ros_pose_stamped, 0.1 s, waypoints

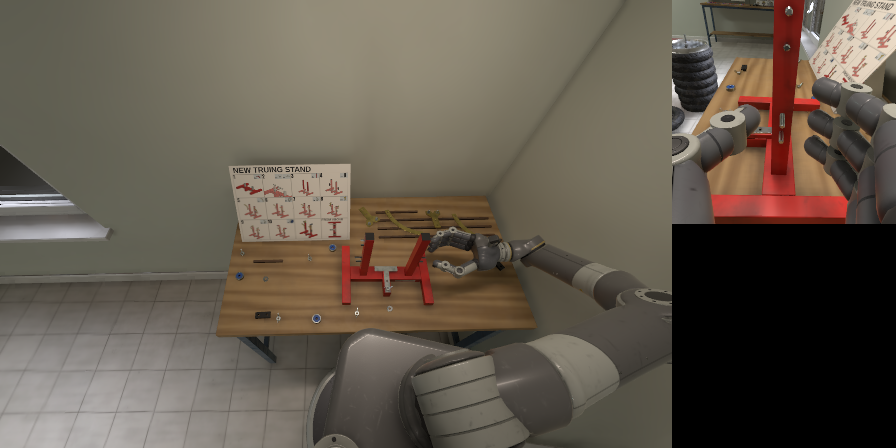R 489 -51 174, -19 98 -12, 98 19 0, 43, tips 0 -34 176, 30 32 178, 0 32 178, -30 32 178. Base. Camera 9 171 981, 54 12 -83, 22 -98 0
pose: {position: {x: 0.4891, y: -0.0506, z: 0.1742}, orientation: {x: -0.475, y: -0.577, z: -0.424, w: 0.511}}
gripper: {position: 0.0425}
thumb: {thumb_x: 0.0000, thumb_y: -0.0337, thumb_z: 0.1759}
index: {index_x: 0.0303, index_y: 0.0324, index_z: 0.1785}
middle: {middle_x: 0.0000, middle_y: 0.0321, middle_z: 0.1784}
ring: {ring_x: -0.0303, ring_y: 0.0321, ring_z: 0.1785}
base: {forward: 0.0000, left: 0.0000, turn_left: 0.000}

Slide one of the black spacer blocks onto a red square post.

pose: {position: {x: 0.4899, y: -0.0545, z: 0.1742}, orientation: {x: -0.474, y: -0.577, z: -0.424, w: 0.513}}
gripper: {position: 0.0435}
thumb: {thumb_x: 0.0000, thumb_y: -0.0343, thumb_z: 0.1761}
index: {index_x: 0.0303, index_y: 0.0326, index_z: 0.1784}
middle: {middle_x: 0.0000, middle_y: 0.0323, middle_z: 0.1783}
ring: {ring_x: -0.0303, ring_y: 0.0323, ring_z: 0.1784}
base: {forward: 0.0001, left: 0.0000, turn_left: 0.000}
